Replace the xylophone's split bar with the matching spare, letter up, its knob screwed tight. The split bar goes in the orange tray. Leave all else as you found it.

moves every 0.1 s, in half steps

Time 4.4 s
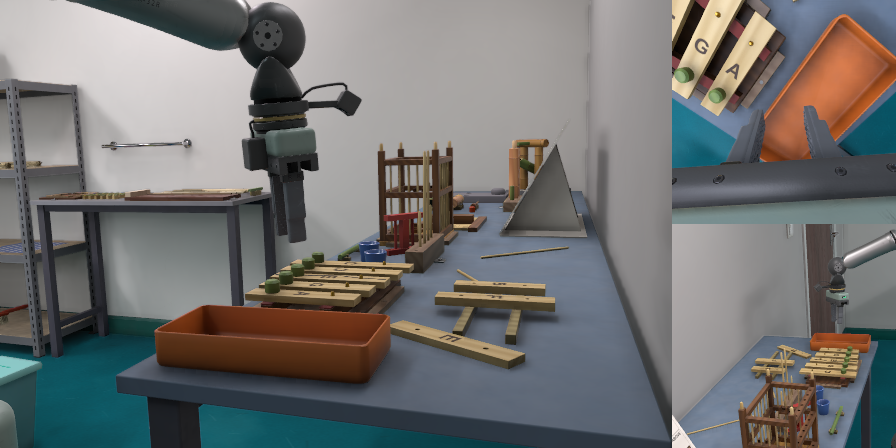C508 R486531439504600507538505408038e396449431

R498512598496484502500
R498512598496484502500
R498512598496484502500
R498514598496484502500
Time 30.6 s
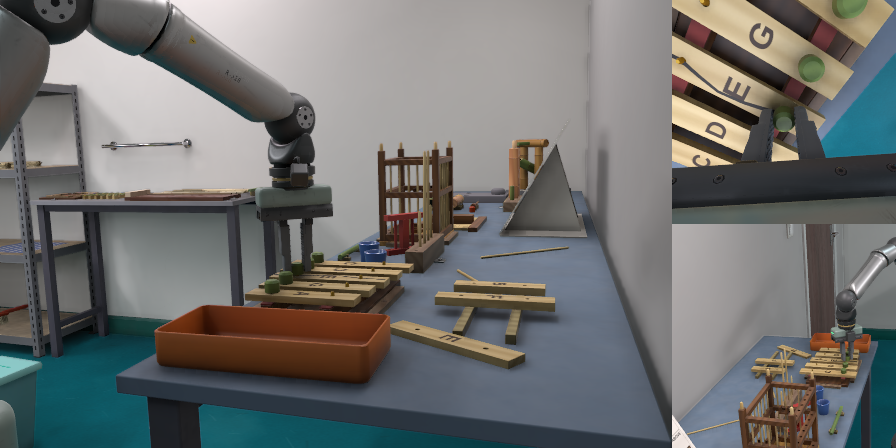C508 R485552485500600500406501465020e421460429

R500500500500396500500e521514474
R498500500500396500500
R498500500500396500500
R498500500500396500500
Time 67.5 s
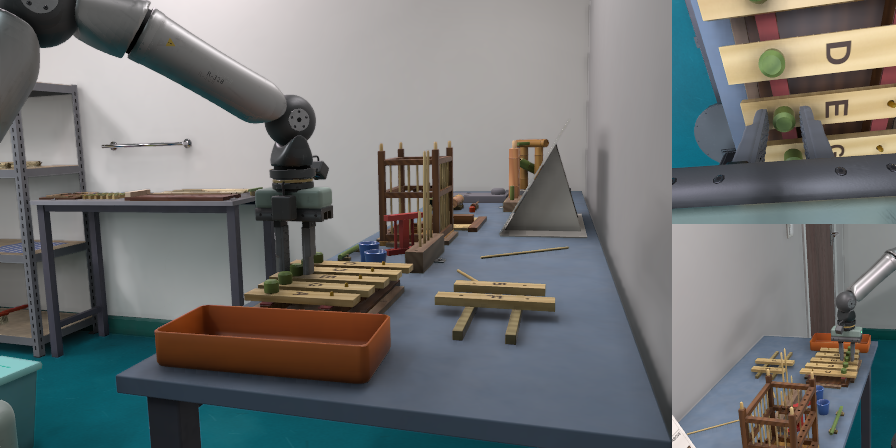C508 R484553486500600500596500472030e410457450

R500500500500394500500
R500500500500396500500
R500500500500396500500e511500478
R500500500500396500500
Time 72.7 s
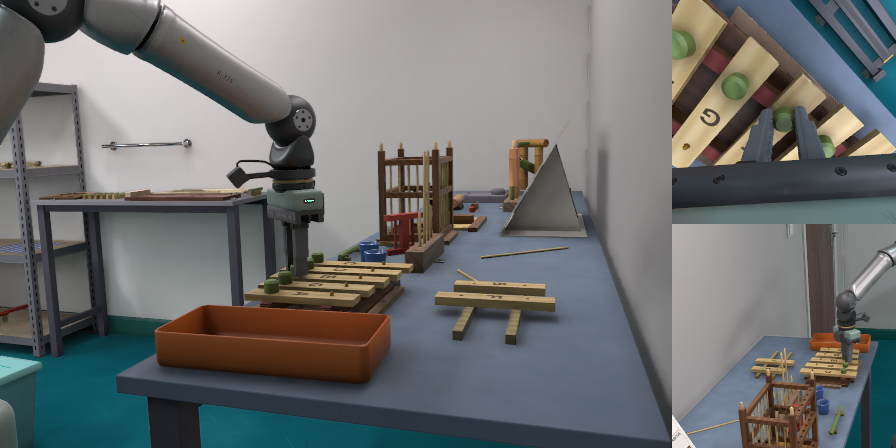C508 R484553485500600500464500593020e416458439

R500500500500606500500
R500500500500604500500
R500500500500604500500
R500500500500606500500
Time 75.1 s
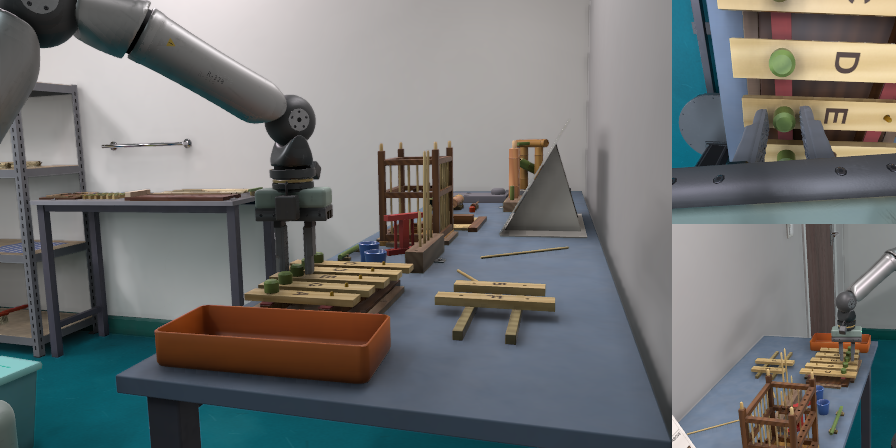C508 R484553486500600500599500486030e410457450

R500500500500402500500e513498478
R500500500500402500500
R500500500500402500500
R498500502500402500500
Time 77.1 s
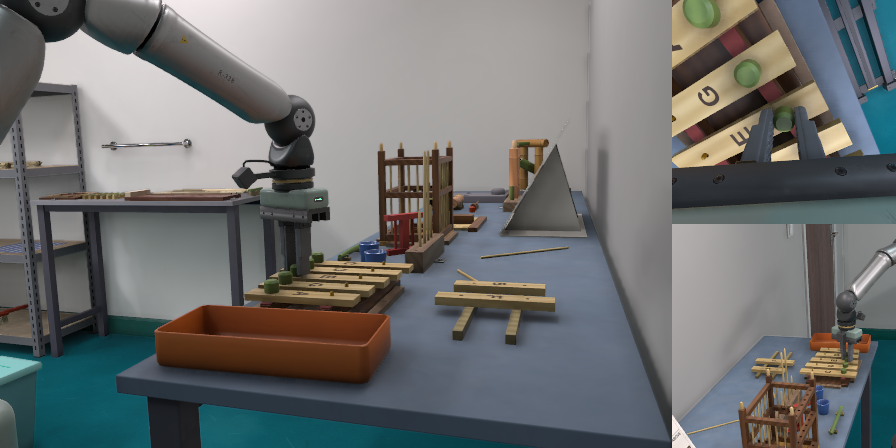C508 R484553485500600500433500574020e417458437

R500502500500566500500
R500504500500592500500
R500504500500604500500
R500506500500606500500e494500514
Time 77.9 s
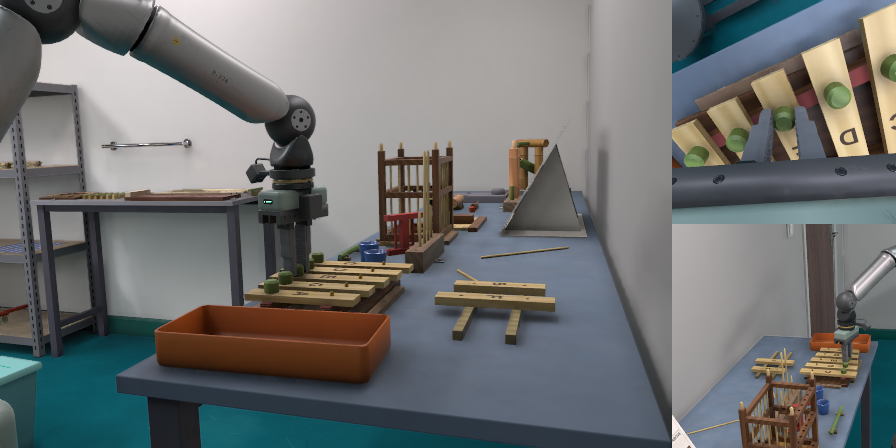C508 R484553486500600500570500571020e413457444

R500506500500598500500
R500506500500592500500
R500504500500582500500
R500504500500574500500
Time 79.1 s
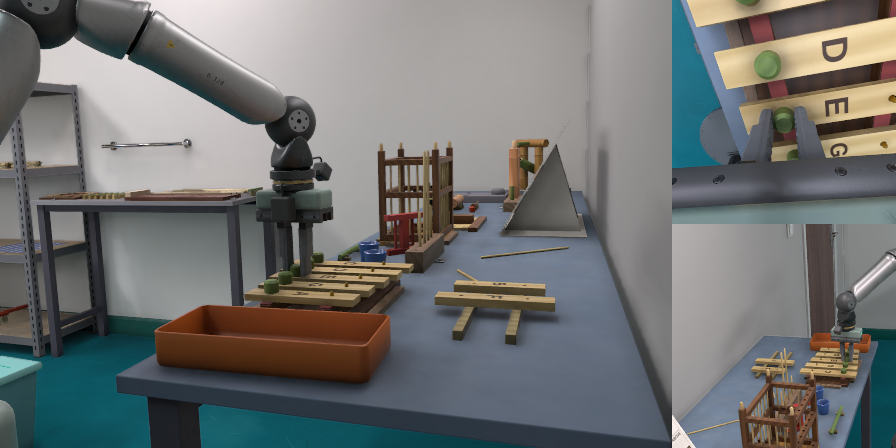C508 R484553486500600500590500456020e409458451

hold
hold
hold
R500498500
R500482500
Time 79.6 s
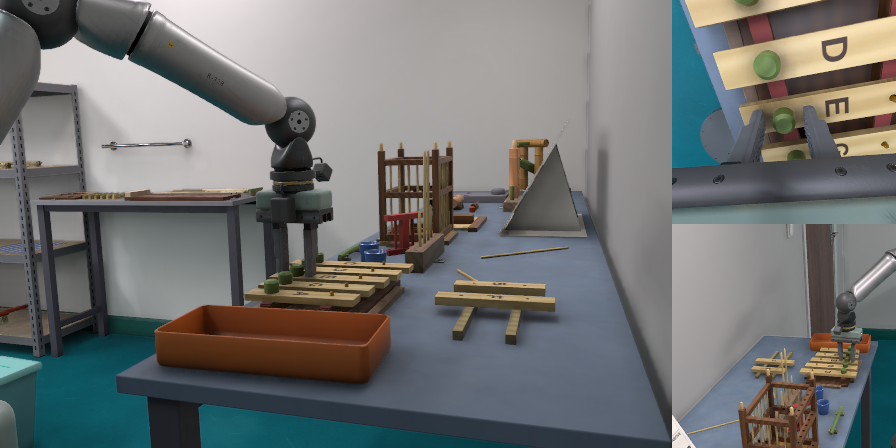C508 R484553486500600500590500456037e409458451

R500466500
R498454498504500492500
R496450498508500484500
R492448496513500476500
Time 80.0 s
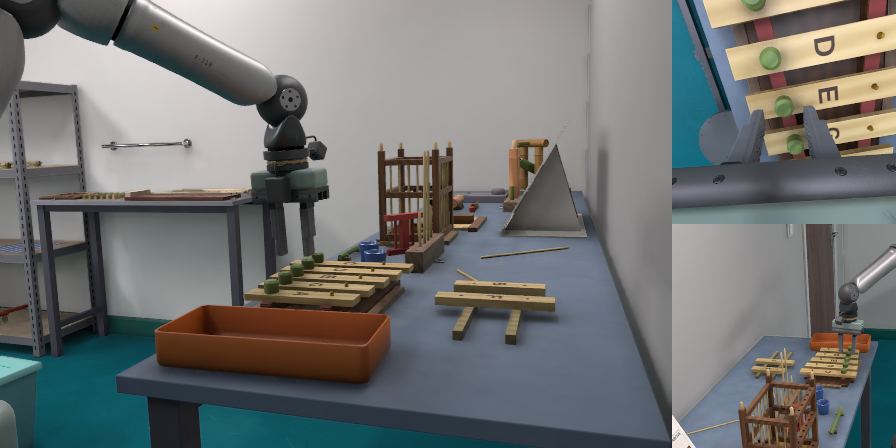C508 R484544485506600503590496456037e403454447

R492450496515500472500
R490450496517500472500
R492450496517500472500
R492454496515500472500
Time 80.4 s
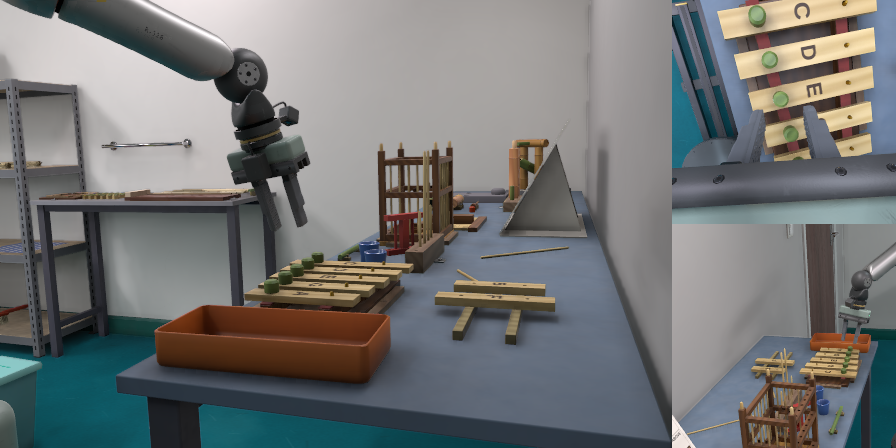C508 R482533484527595515587482454037e389448437

R492458496513500476500
R496468498508500482500
R498480498506500488500
R498490500
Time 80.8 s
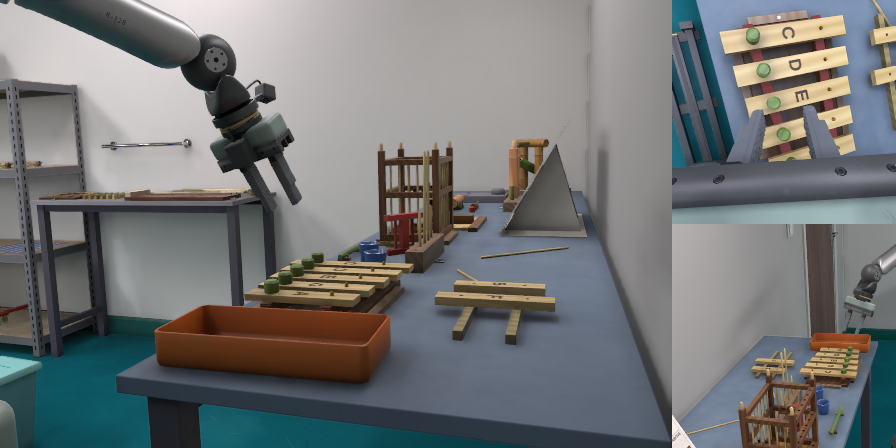C508 R481526484541589522584473453037e381445431

hold
hold
hold
hold
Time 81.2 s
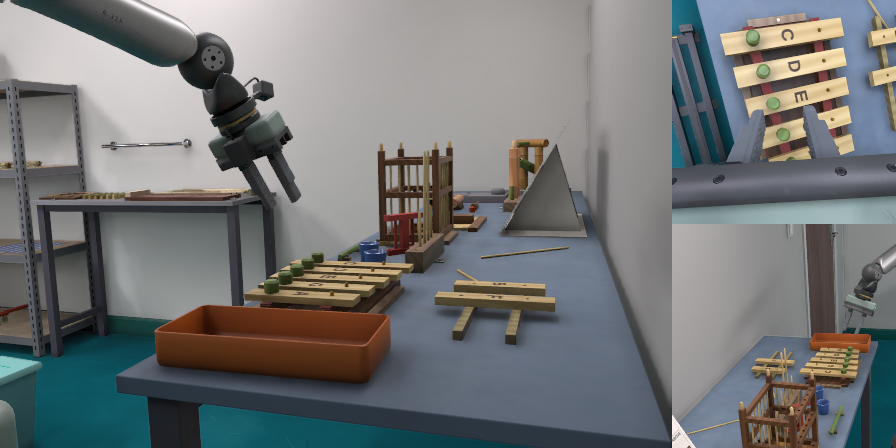C508 R481525484541588523584473452037e380445430

hold
hold
hold
hold
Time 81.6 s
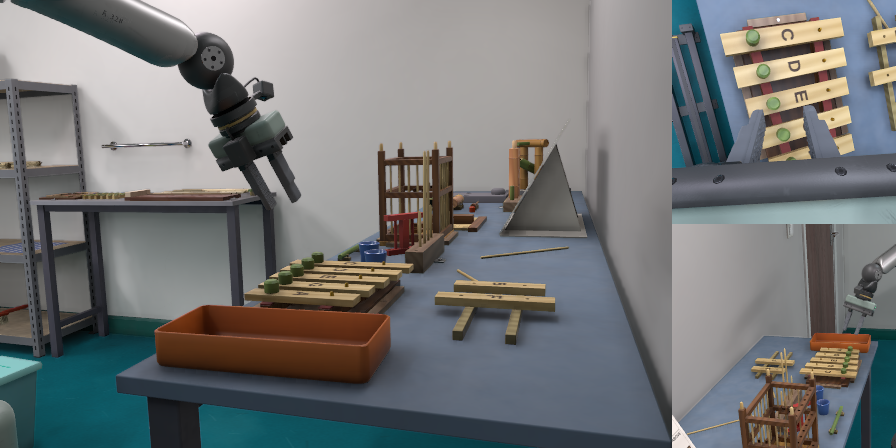C508 R481525484541588523584473452037e381445430

done
